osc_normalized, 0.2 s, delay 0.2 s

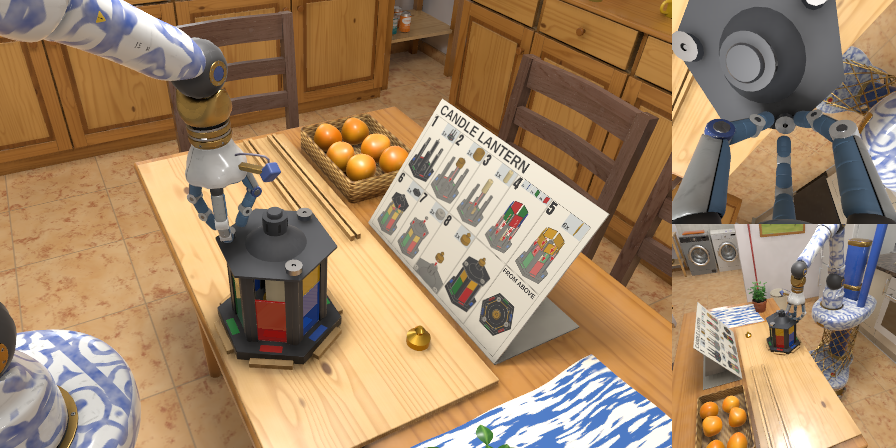R 443 18 215, 4 -5 -100, -96 26 -5, 27, tips 0 -22 146, 19 11 147, -19 11 146. Base. Camera -13 -537 763, 63 48 -61, 62 -78 3

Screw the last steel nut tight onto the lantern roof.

[0.000, 0.000, 0.005, -0.001, 0.001, 0.007, 0.61, 0.000, 0.000, 0.000, 0.000, 0.000, 0.000, 0.000, 0.000, 0.000, 0.000, 0.000, 0.000]
